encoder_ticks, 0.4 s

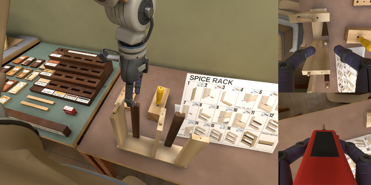R joints 127 39 -104 121 -84 28 80, 329 -262 295, 0 0 -100, 0 100 0, 34, tips 0 -27 145, 0 24 146. L joints 135 27 -108 125 -69 33 23, 305 188 308, 0 -1 -100, 97 26 0, 33, tips 0 25 146, 0 -24 147. Torso joints 529. Base. Camera 86 41 617, 57 35 -74, 52 -86 0
3492,2495,860,3428,1098,2367,2959,34,0,-27,145,0,24,146,3585,2353,814,3465,1266,2426,2308,33,0,25,146,0,-24,147,529,0,0,2048

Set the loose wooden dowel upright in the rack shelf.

3494,2494,861,3428,1097,2369,2959,19,0,12,126,0,-28,109,3563,2352,807,3479,1271,2398,2319,33,0,25,146,0,-24,147,529,0,0,2048
